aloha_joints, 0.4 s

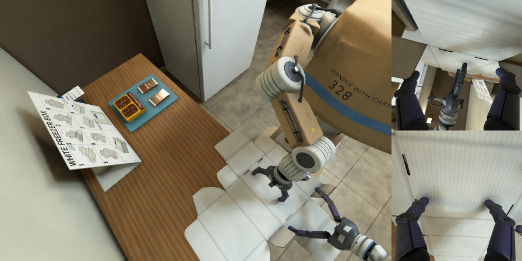R joints 99 -13 -115 68 -67 11 86, 422 -15 837, 9 0 -100, 5 100 0, 114, tips 0 -65 146, 0 65 146. L joints 85 45 -110 94 -24 30 -21, 402 118 866, -4 -81 -59, 97 10 -21, 126, tips 0 84 139, 0 -82 141. Torso joints 467. Base. Camera 667 -76 1574, -25 -38 -89, -73 67 -8
[1.485, 0.788, -1.926, 1.646, -0.413, 0.518, -0.359, 1.00, 0.000, 0.084, 0.139, 0.000, -0.082, 0.141, 1.734, -0.228, -2.008, 1.185, -1.169, 0.196, 1.497, 0.90, 0.000, -0.065, 0.146, 0.000, 0.065, 0.146, 0.467, 0.000, 0.000, 0.000]

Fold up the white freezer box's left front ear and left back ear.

[1.485, 0.784, -1.924, 1.636, -0.414, 0.524, -0.359, 0.69, 0.000, 0.055, 0.149, 0.000, -0.036, 0.150, 1.733, -0.229, -2.009, 1.183, -1.170, 0.196, 1.497, 0.89, 0.000, -0.064, 0.147, 0.000, 0.064, 0.147, 0.467, 0.000, 0.000, 0.000]
